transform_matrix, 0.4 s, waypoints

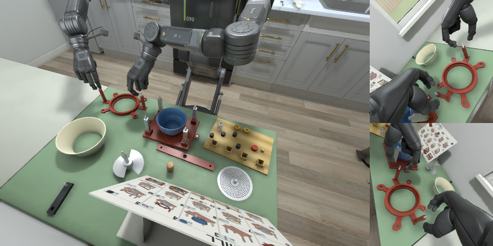R 419 -354 113, 0 0 -100, 79 61 0, 36, tips 15 21 125, 24 72 125, 6 72 125, -10 41 66, -22 39 60. L 392 -157 115, 0 0 -100, -92 38 0, 36, tips 15 -21 124, 23 -72 125, 6 -72 125, -10 -40 66, -21 -39 60. Base. Camera 866 191 562, -62 -19 -76, -32 95 3
right matrix: -0.610 0.793 0.002 0.419 0.793 0.610 -0.001 -0.354 -0.002 0.001 -1.000 0.113; gripper: 0.036; thumb: 0.015 0.021 0.125; index: 0.024 0.072 0.125; middle: 0.006 0.072 0.125; ring: -0.010 0.041 0.066; little: -0.022 0.039 0.060
left matrix: -0.385 -0.923 0.003 0.392 -0.923 0.385 -0.002 -0.157 0.000 -0.003 -1.000 0.115; gripper: 0.036; thumb: 0.015 -0.021 0.124; index: 0.023 -0.072 0.125; middle: 0.006 -0.072 0.125; ring: -0.010 -0.040 0.066; little: -0.021 -0.039 0.060
base: 0.000 0.000 0.000

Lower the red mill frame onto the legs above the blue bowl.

right matrix: -0.609 0.793 0.002 0.419 0.793 0.609 -0.001 -0.354 -0.002 0.001 -1.000 0.071; index: 0.024 0.071 0.125
left matrix: -0.386 -0.923 0.001 0.393 -0.923 0.386 0.000 -0.156 -0.001 -0.001 -1.000 0.071; index: 0.024 -0.072 0.126; middle: 0.006 -0.073 0.125
